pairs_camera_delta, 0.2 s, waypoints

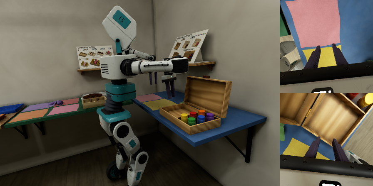R 242 25 1100, 16 98 15, -69 22 -69, 45. L 144 -102 1511, 8 97 23, 93 -15 33, 43. Base. Camera 1234, -8 -97 -23

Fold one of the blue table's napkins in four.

R: position x=+3 y=-8 z=+44 rotation rx=+1.5 ry=+4.0 rz=+2.1 grip=-3 | L: position x=+25 y=+23 z=-7 rotation rx=+0.0 ry=+0.5 rz=+0.1 | base forward=+0 left=+0 turn_left=+0.0
